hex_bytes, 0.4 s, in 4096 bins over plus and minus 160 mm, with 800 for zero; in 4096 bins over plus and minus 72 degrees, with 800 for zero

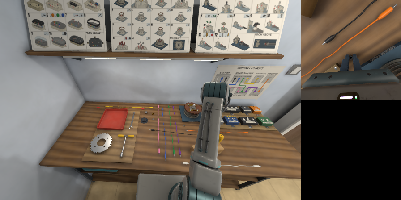R 451 748 527, 0 100 0, -82 0 57, 12. Base. Head 2 41. Camera 761, 0 66 75, 100 0 0

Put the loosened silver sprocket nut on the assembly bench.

8028058017FD7FB7FAC34800800800800800
